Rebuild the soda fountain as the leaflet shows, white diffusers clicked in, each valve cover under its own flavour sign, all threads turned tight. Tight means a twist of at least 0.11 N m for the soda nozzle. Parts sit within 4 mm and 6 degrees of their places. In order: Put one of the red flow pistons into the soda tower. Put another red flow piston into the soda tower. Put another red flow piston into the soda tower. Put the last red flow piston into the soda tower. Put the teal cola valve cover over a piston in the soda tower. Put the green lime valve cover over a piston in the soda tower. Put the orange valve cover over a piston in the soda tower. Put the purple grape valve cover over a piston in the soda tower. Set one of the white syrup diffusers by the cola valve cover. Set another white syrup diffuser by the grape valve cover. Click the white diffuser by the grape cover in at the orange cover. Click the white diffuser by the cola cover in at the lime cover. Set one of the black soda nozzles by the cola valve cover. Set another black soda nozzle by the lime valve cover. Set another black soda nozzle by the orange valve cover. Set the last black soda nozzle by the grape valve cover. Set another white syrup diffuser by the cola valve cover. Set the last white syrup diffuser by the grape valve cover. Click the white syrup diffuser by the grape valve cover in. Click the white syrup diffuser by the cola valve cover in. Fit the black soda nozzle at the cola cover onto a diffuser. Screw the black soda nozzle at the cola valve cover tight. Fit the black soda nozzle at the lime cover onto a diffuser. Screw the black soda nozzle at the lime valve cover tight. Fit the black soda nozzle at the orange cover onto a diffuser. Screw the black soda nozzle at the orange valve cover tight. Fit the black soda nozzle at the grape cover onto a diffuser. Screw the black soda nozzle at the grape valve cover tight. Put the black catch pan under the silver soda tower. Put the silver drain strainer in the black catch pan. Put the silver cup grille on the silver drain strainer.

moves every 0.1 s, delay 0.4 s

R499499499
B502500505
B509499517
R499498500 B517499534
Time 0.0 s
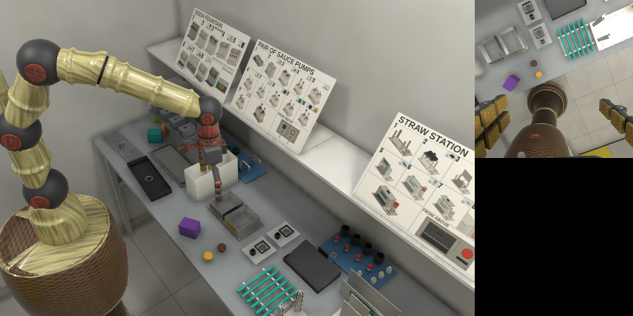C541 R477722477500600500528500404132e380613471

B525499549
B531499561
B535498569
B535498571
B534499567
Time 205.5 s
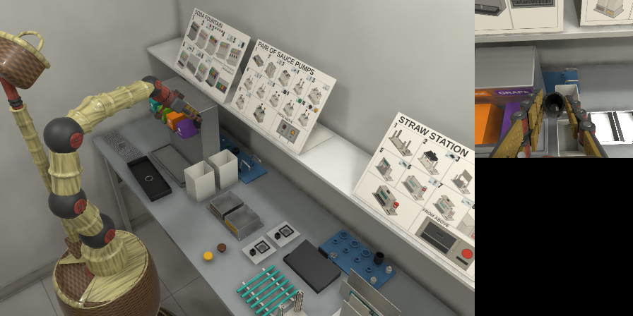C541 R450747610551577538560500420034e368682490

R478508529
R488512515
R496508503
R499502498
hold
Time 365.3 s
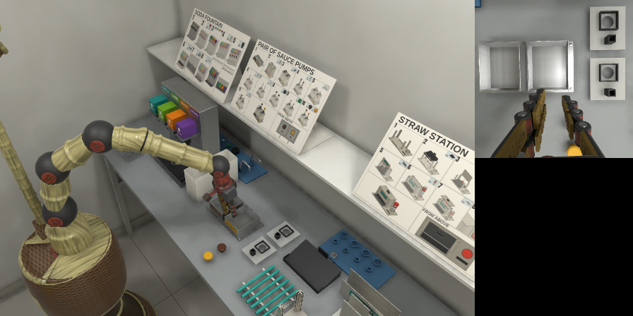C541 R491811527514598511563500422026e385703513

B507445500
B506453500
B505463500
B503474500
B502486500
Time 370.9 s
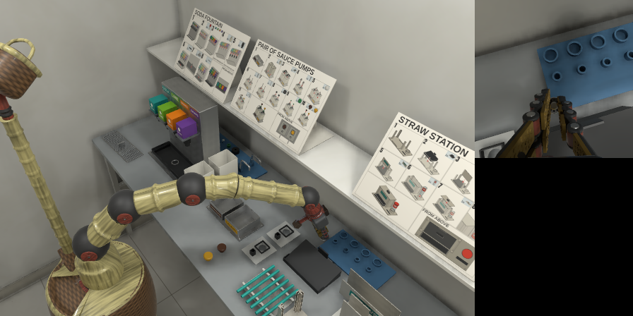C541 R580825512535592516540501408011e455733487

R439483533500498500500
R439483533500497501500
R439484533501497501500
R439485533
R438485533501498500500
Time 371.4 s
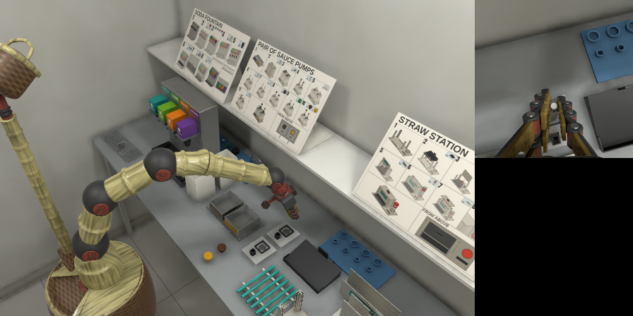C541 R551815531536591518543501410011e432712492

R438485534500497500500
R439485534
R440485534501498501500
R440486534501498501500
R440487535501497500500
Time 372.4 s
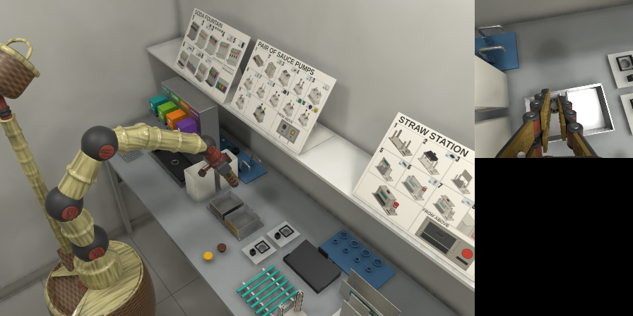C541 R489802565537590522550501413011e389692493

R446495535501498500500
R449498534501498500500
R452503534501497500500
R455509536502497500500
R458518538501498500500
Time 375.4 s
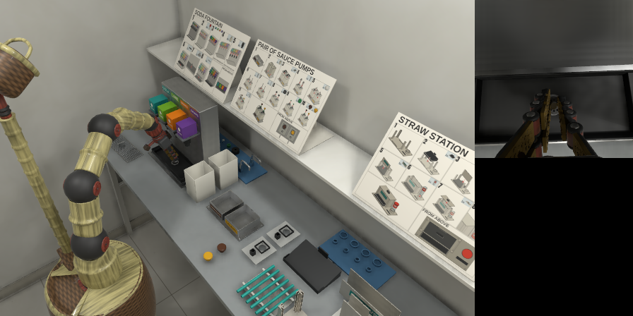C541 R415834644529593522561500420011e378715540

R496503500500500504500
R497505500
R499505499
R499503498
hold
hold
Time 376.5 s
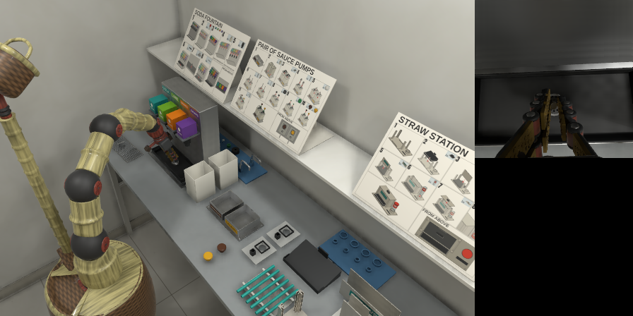C541 R415837644526594522561502420011e379716542

hold
R496492499
R487480499501500499500
R472472505502500498500
R457473513503499497500
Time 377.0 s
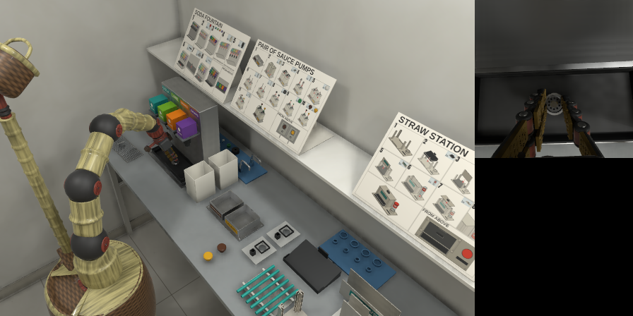C541 R415837644526594522561502420024e379716542

R445481521503499497500
R441487526501499498500
R440491529500498499500
R441494529
R440495529500498500500
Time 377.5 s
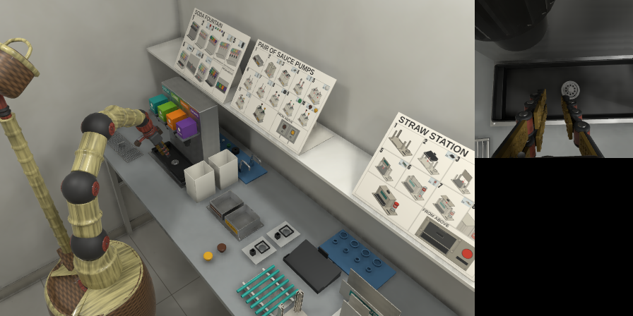C541 R402828648528593525561503421024e373712539

R440495529
R440496529500498500503
R440497529
R442499528500498500503
R446502527
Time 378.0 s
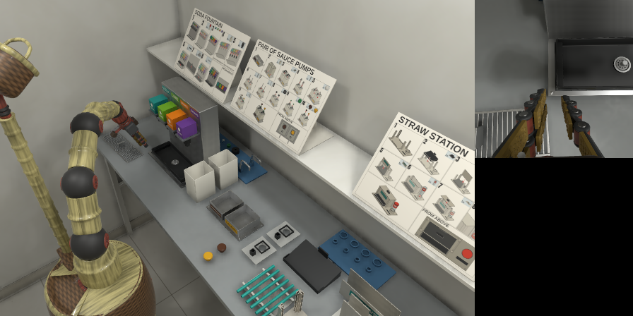C541 R371825663530592525563501422024e359718548

R458507521501498500500
R473512513
R488511505501499500500
R497505500
hold
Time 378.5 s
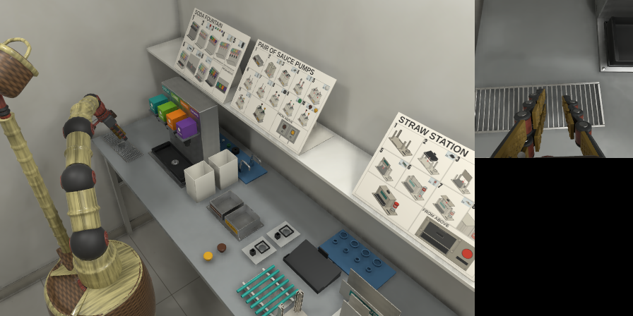C541 R341825678530592525565500424027e345731561

hold
hold
hold
hold
hold
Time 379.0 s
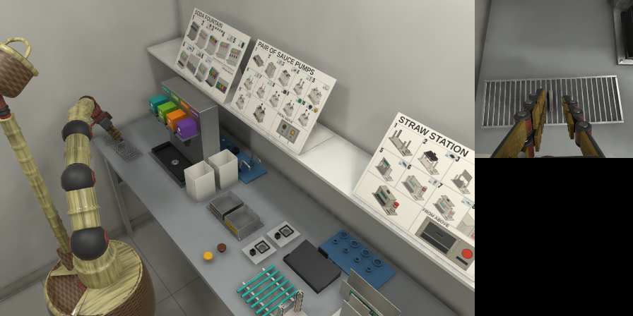C541 R336830681530592526566500425027e341737564

hold
hold
hold
R500497498
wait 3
R498509500
R497519502
R498523502
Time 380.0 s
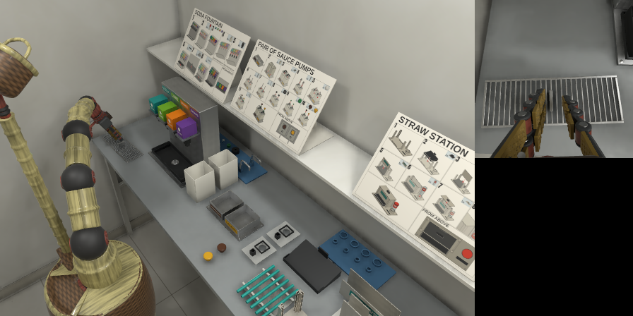C541 R336829681530592526566500425027e341737564

R499517501500500500473
R500510498
R500504497
hold
hold
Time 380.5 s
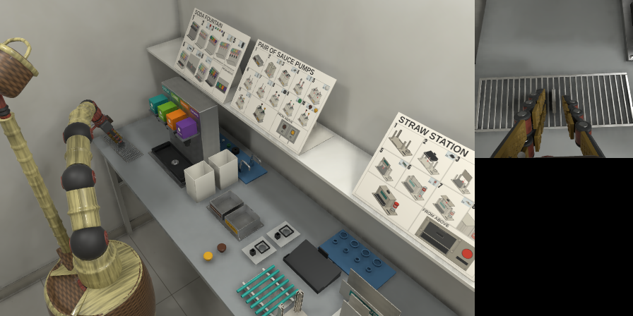C541 R336837682530592526566500425027e340741566

hold
hold
hold
hold
R505485496
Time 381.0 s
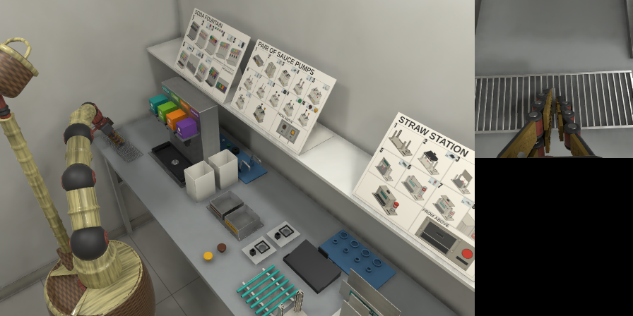C541 R336839682530592526566500424006e340743567

R512473491500501500500
R528465481500502499500
R542468470
R553476464499502499500
R557480463499502499500
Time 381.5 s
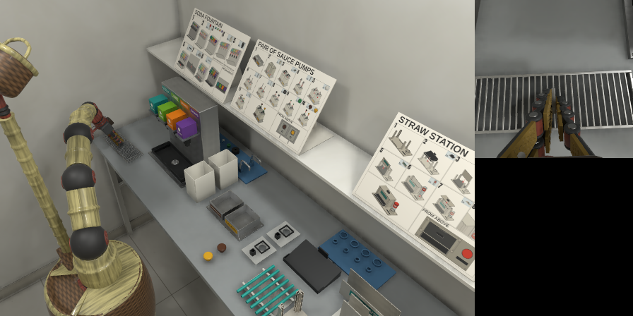C541 R337838681530592525566500425005e340742566

R559488464499502499500
R560491464500502500500
R560493464
R560493464
R560494464500501500500
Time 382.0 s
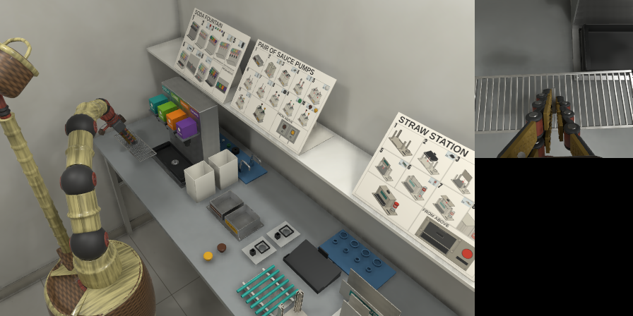C541 R361825666531592524563499423005e351723554

R561496465500502500500
R558499469
R553502475
R539506487500501500500
R526508498
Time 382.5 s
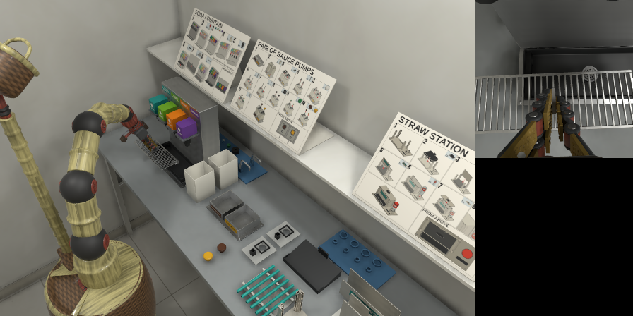C541 R392824649531592525562500422005e366711540

R512505502500501499500
R503500501
hold
hold
hold
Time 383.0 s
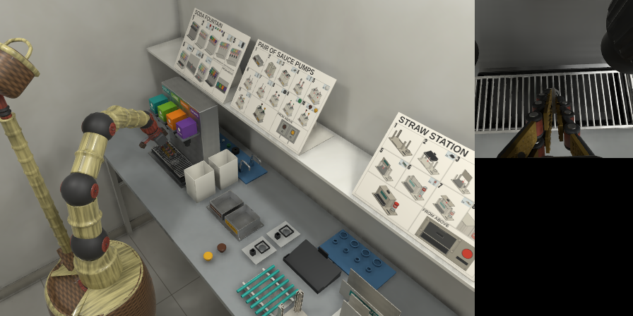C541 R413827641530592524561501421005e375709535

hold
R500498500
hold
R499497499
hold
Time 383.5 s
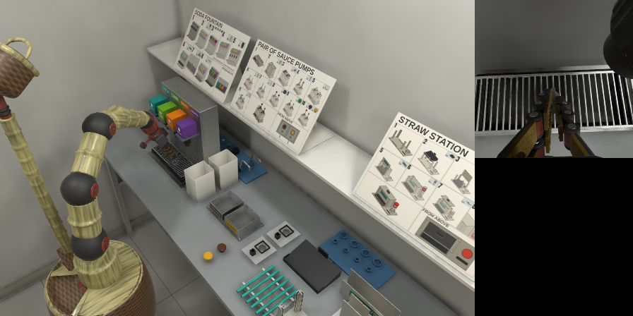C541 R413827641531592524561500420005e376710536

hold
hold
R500501502500500500500
R500504504499500500500
R500506503
R500506500
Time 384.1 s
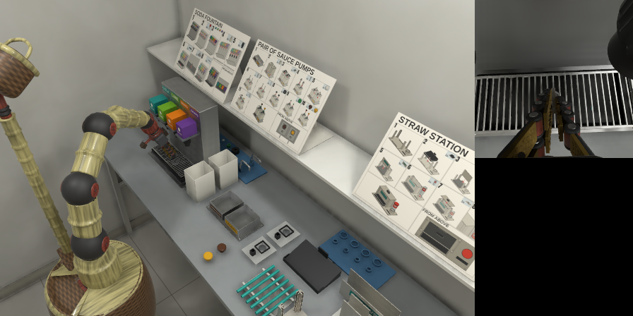C541 R413828642531592524561500420005e376710536

R500505498
R500504497
hold
hold
hold
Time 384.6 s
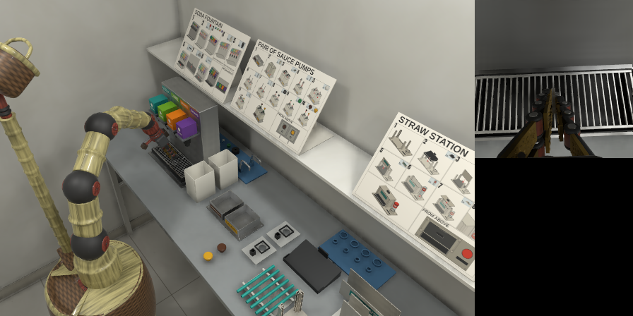C541 R413831643531592523560499420005e376712539

R500499499500500500520
Re500512503
hold
hold
hold
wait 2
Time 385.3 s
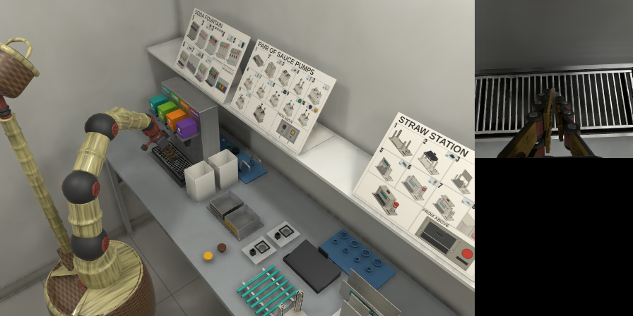C541 R414832643531592523560500420005e376713539

hold
R498496497500500500505
R493485493
R484472487500500500521
R469467476
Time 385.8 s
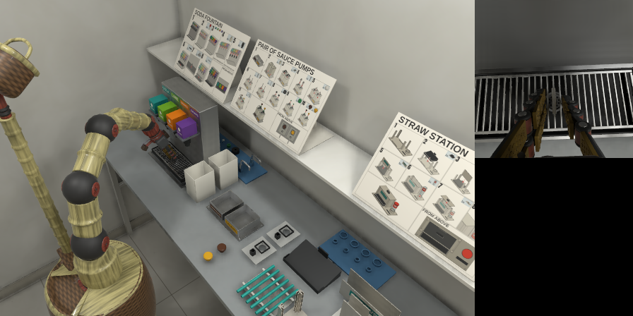C541 R414833643531592523561500420026e376714539

R457472465500501500526
R451477461
R453480463
R464485471
R476491480
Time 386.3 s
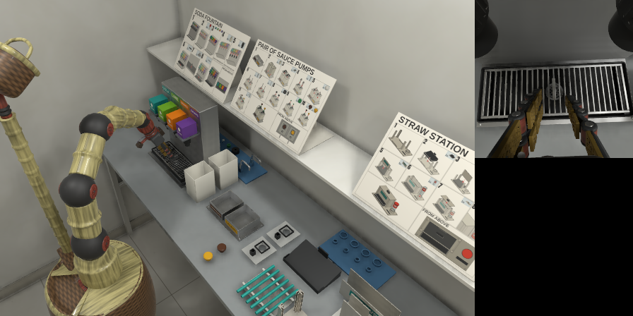C541 R407824639531592523561500420041e372708532

R489495490
R496498496499500501500
hold
hold
R500497498
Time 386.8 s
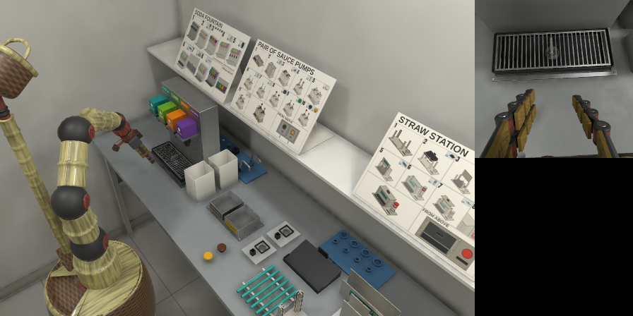C541 R387816623532592524560500420060e364700516

hold
R500497498
R500497497
hold
hold
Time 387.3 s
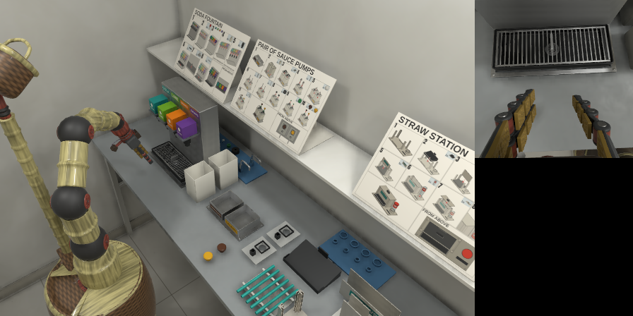C541 R386816622531592523560500420060e364699515

hold
hold
hold
hold
hold
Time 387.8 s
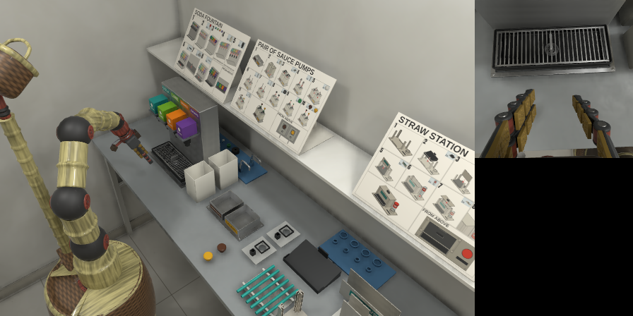C541 R386815622531592523560500420060e364699515

hold
hold
hold
hold
hold
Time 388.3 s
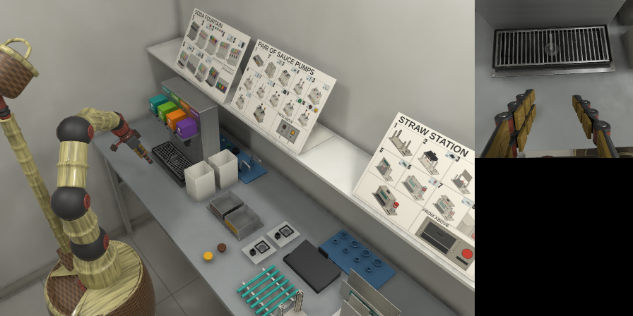C541 R386815622531592523560500420060e364699515

hold
hold
hold
hold
hold
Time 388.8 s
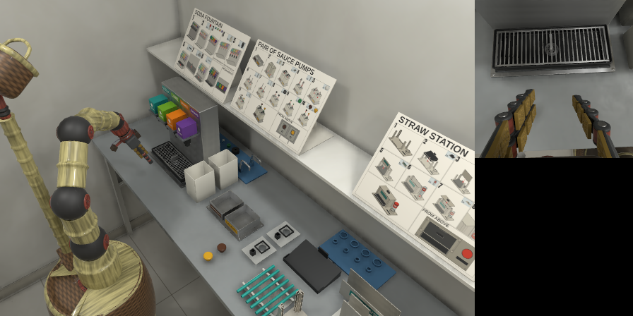C541 R386815622531592523560500420060e364699515

done
